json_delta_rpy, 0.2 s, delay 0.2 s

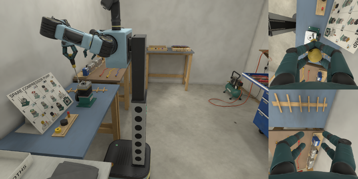R 404 -327 325, 36 -9 -93, 92 19 34, 46, tips 18 -31 131, 19 31 131, -19 31 131, -19 -31 131. L 389 25 399, -12 1 -99, 97 19 -12, 0, tips 20 11 129, 19 -4 128, -19 -9 129, -19 10 129. Base. Camera -204 1111 667, 11 -90 -42, -99 -12 0

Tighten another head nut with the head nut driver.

{"left": {"position": {"x": 8.6, "y": -0.1, "z": 0.1}, "rotation": {"roll": 2.6, "pitch": 0.1, "yaw": 18.7}}}
